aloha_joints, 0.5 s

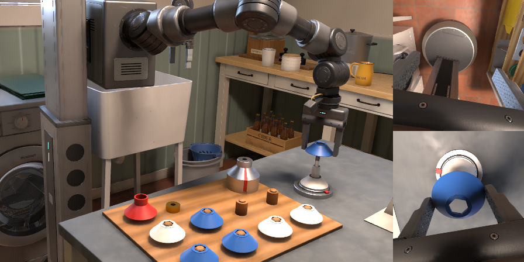R joints -35 112 8 85 -63 20 71, 395 -672 131, -1 0 -100, -45 89 0, 77. L joints 121 -3 -89 124 -71 25 -139, 316 -18 263, 0 0 -100, 0 -100 0, 110. Torso joints 715. Base. Camera -537 -1473 536, 52 80 -30, 85 -53 6
[2.114, -0.053, -1.545, 2.160, -1.243, 0.440, -2.418, 1.00, -0.612, 1.951, 0.148, 1.483, -1.103, 0.349, 1.248, 0.70, 0.715, 0.000, 0.000, 0.000]

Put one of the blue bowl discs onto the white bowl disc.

[2.114, -0.053, -1.546, 2.159, -1.243, 0.441, -2.419, 1.00, -0.700, 1.938, 0.170, 1.477, -1.037, 0.327, 1.272, 0.65, 0.715, 0.000, 0.000, 0.000]
